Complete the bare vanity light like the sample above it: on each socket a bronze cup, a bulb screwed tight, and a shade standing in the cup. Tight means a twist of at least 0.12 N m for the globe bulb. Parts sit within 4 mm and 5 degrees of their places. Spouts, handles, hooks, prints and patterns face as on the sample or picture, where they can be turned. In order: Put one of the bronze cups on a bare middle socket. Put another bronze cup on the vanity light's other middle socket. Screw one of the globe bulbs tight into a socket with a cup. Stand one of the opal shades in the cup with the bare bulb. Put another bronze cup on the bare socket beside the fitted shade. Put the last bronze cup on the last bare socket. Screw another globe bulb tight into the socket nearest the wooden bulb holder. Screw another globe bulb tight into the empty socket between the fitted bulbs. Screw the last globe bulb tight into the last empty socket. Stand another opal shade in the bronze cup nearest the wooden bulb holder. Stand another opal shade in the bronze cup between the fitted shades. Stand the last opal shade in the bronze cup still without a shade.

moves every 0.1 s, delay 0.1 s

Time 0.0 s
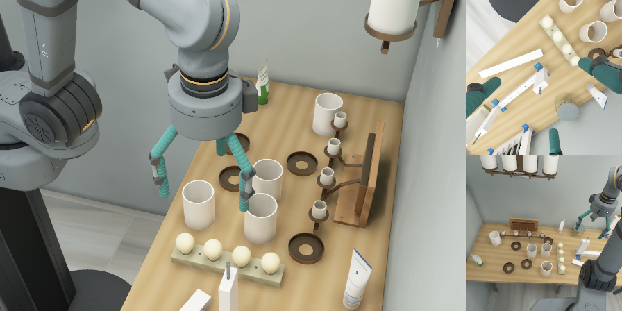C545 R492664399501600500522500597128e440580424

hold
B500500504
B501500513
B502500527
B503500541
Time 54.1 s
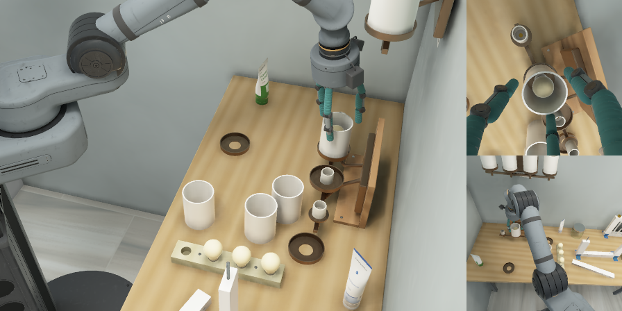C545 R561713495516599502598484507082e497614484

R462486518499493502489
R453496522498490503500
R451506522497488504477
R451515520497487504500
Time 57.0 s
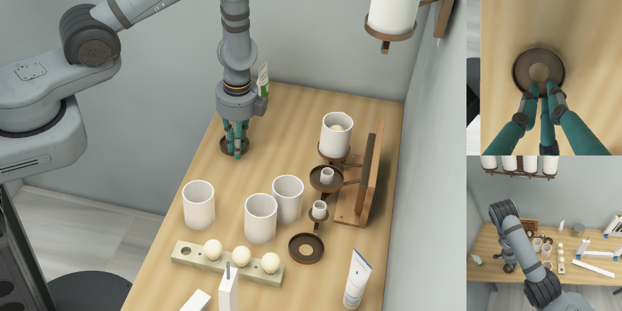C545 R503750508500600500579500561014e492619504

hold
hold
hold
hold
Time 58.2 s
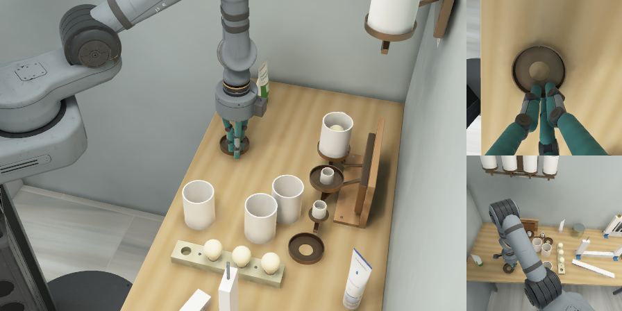C545 R503749508500600500579500561009e492617504

R516463501500510500500
R528463502501516499500
R537467503502521499500
R543473504502524499500
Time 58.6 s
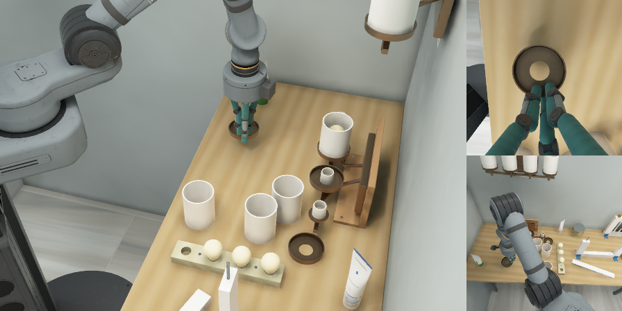C545 R510735509501600501587499550009e486607501

R546478504502525498500
R547484505502526498500
R549487505503527498500
R550491504503526498500
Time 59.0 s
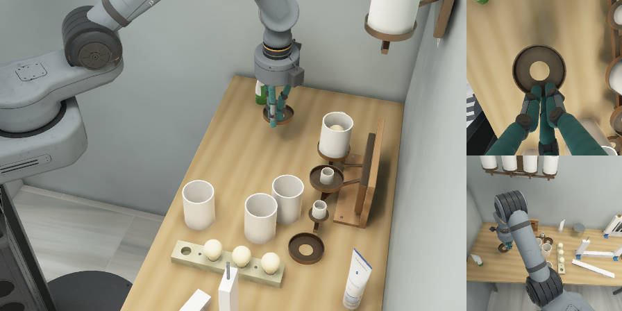C545 R529725511503600503599497515009e488608497

R551493504503525498500
R550498505503523498500
R547501505503520498500
R537504504502515498500
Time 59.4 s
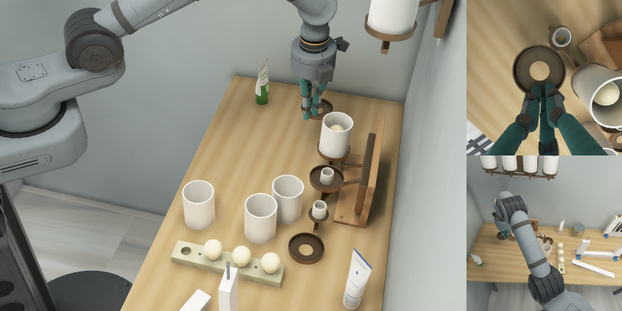C545 R550722513505600505597496477009e497619496

R525504503502509498500
R513503502501504498500
hold
hold
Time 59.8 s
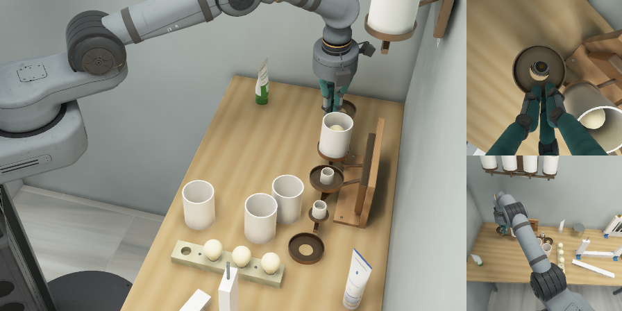C545 R561724514507600506592496462009e502631495

hold
R501504500
R502510499
R502515499
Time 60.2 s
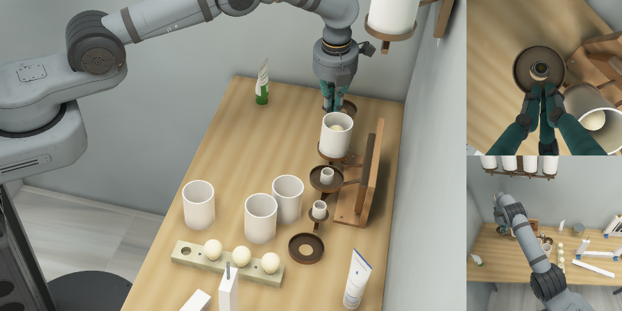C545 R561724514508600506592495462009e502631495

R501518500
R500517501
R500514501
R500508500
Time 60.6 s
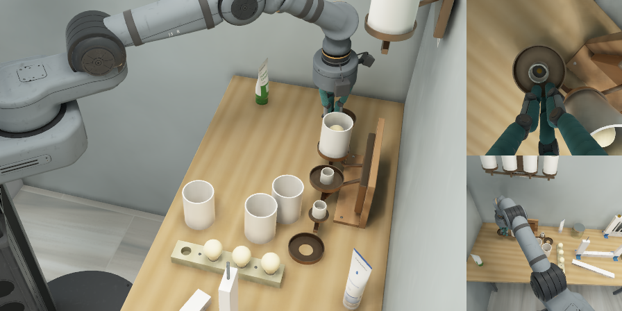C545 R562732514508600506592495462009e504637495

hold
R500500500500500499504
hold
R500500500500500500500
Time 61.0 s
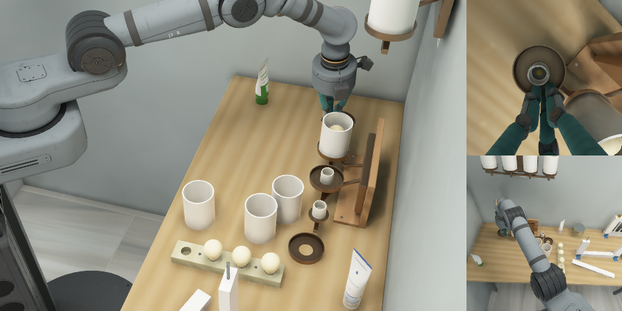C545 R562733514508599506592494462009e503636495

hold
hold
R500500500500500500515
hold
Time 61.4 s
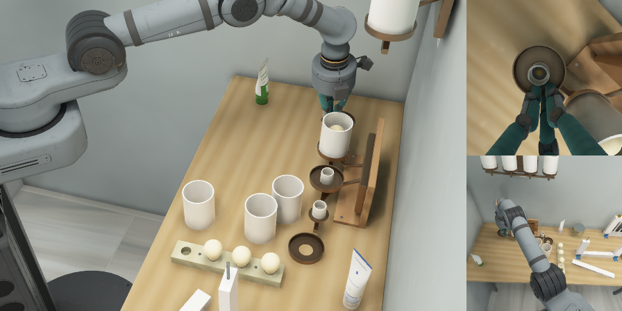C545 R562733514508599506592495462009e504636495

hold
hold
hold
hold
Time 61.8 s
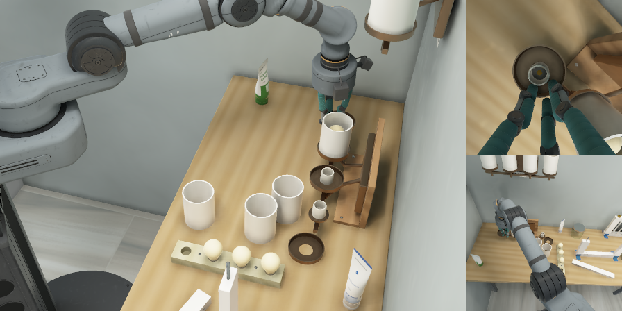C545 R562733514508599506592495462024e504636495

R500499500
R501490501
R503478501
R502463501500497500500
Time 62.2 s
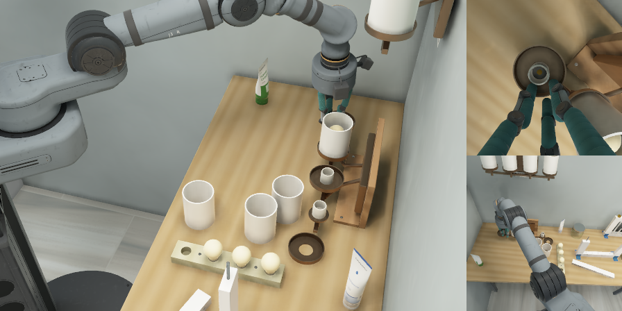C545 R562732514508599506592495462024e503636495

R500452499499495501506
R497448492499494501500
R495453482499493501514
R490467466498493502500
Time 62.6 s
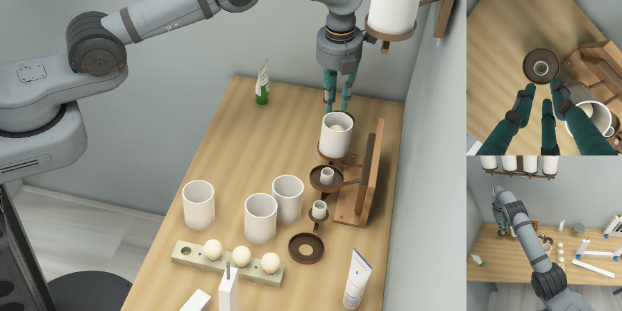C545 R562713513508600506594494468030e501626494

R486481452498493502515
R484493446499492502500
R484500445499492501515
R484505446499492501500
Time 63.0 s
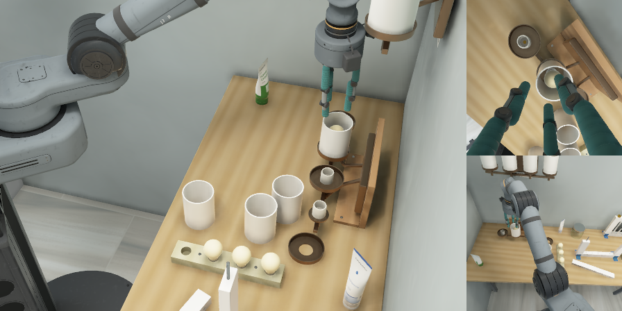C545 R557703495506600505598495479049e497613483

R484508446498492502515
R485510446498491502500
R485512446499491502515
R485515447499492501500
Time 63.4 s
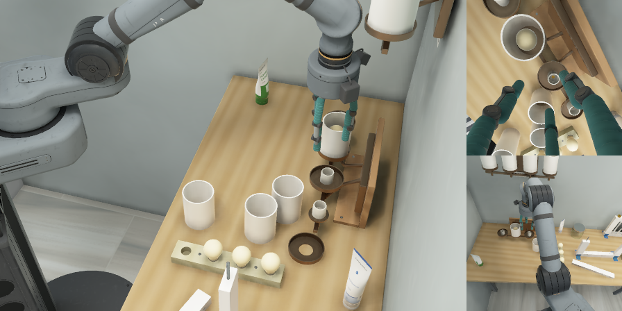C545 R551706472504600503600496491068e495607470

R485518448499492501516
R485521450498492501500
R486524451498493501515
R488530456499493501500
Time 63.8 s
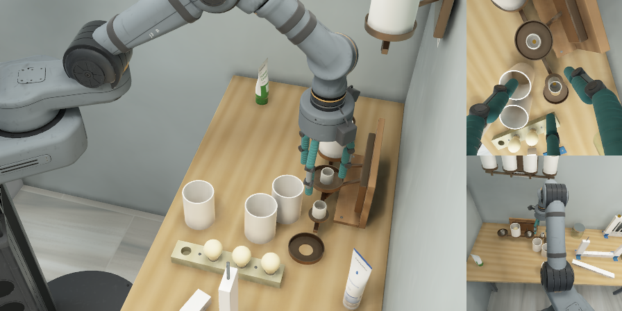C545 R545714449503600502600497504087e495608457

R490537462499493501500
R493545478499493501500
R497549492499494501500
R500541500499496501500
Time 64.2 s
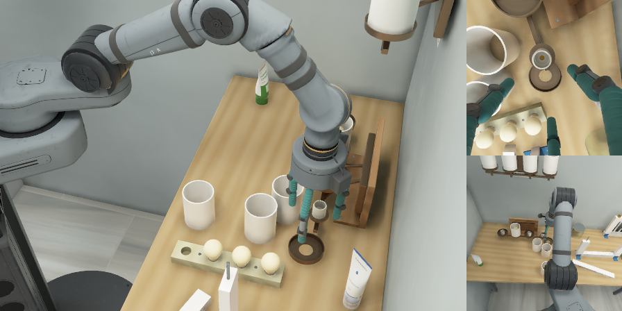C545 R541730433501600501599499514095e499616445

R500529500499497500500
R500514500
R500504500
hold
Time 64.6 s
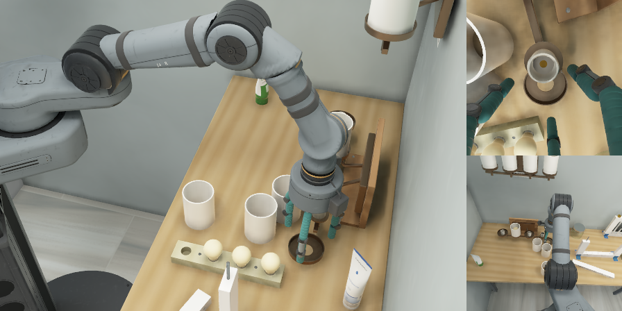C545 R541743433500600500598500519095e503625444

hold
R501507499
R502514499500500500490
R501517499
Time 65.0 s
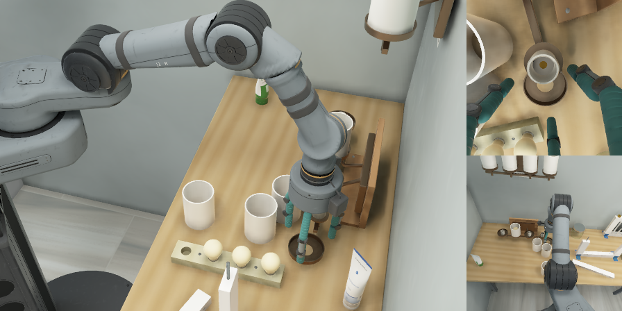C545 R541744433500600500598500519095e504626444

R501515500
R500509500
hold
hold
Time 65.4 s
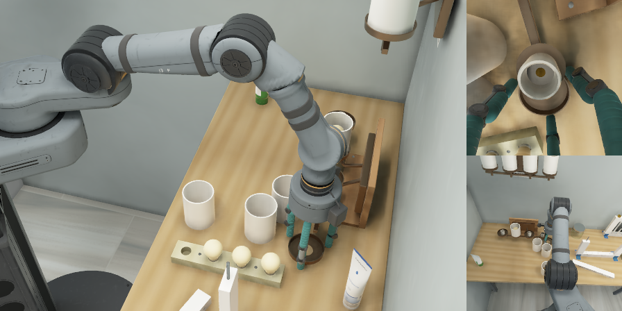C545 R541750433500600500598500519085e505631444

R500500500500500500488
R500500500
hold
hold
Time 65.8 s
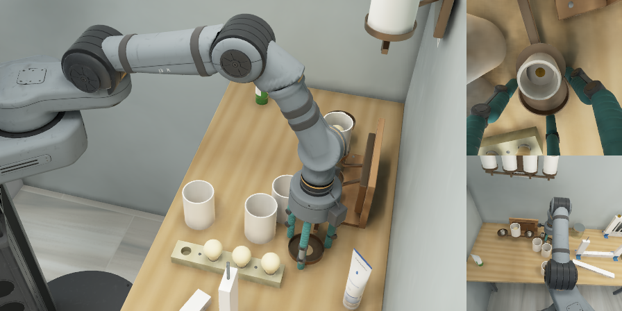C545 R541750433500600500598500519079e505631443

hold
hold
R499499499
R494497494
R489492490
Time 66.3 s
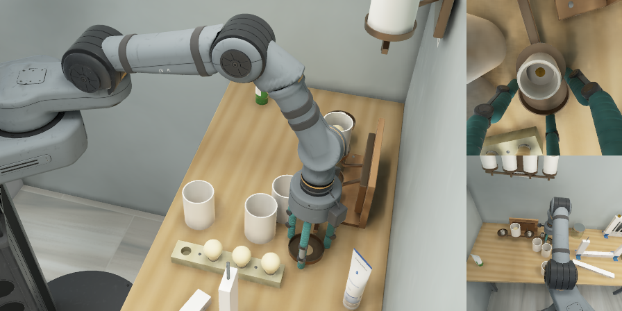C545 R541750433500600500598500519077e505631443

R491479492500503500500
R496465497500506500500
R502456506500508501500
R507453512500510501500
